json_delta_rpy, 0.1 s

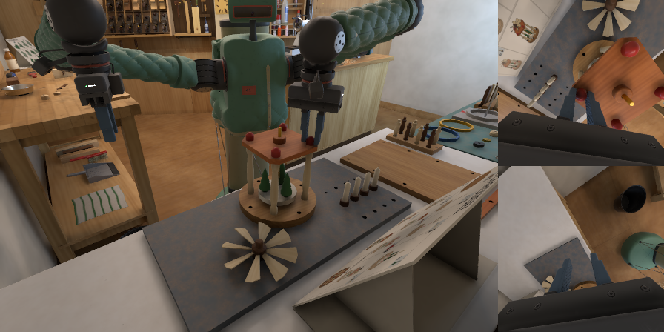R 817 -489 1070, 0 0 -100, -99 -10 0, 35. L 847 -52 1019, 0 0 -100, -63 -78 0, 20. Camera 1395 -320 1287, -85 18 -50, 22 98 -2

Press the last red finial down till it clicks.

{"left": {"position": {"x": -0.2, "y": 0.2, "z": 1.9}, "grip": 0.00}}
